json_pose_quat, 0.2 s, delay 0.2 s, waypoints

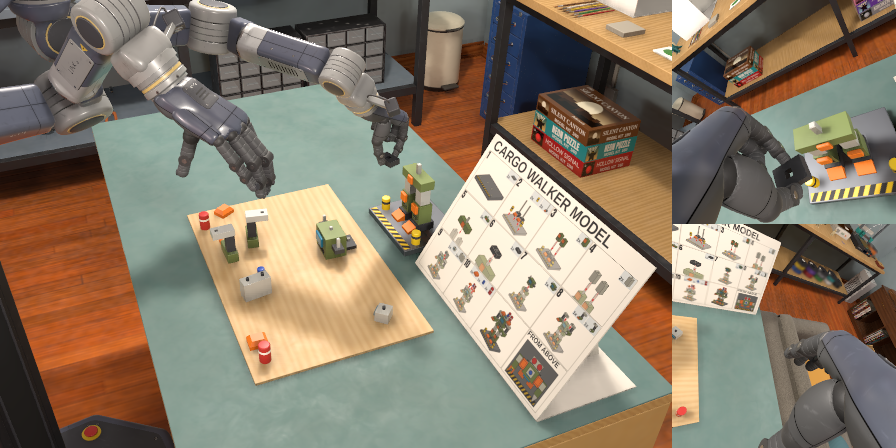R 483 -61 411, 0 0 -100, 100 0 0, 96, tips 15 -12 123, 21 106 124, 4 106 125, -13 107 122, -28 104 102. L 615 436 173, -1 0 -100, -57 -82 1, 11, tips 15 -29 124, 15 -64 125, 7 -45 63, -10 -43 56, -22 -42 51. Base. Camera 827 -809 914, -20 78 -59, 97 25 -1
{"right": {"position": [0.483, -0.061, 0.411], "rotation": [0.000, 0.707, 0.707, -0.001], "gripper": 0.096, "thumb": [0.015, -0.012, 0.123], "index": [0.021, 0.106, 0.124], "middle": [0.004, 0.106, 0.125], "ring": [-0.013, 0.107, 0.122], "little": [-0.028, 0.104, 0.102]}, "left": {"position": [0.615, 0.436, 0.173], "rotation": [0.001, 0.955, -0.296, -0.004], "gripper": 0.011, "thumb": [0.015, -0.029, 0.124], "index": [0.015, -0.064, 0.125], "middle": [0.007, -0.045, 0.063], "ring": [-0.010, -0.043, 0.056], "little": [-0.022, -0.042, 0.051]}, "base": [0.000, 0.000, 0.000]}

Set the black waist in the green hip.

{"left": {"position": [0.657, 0.444, 0.195], "rotation": [0.002, 0.917, -0.398, 0.000], "gripper": 0.000, "thumb": [0.016, -0.044, 0.120], "index": [0.017, -0.049, 0.121], "little": [-0.021, -0.042, 0.051]}}
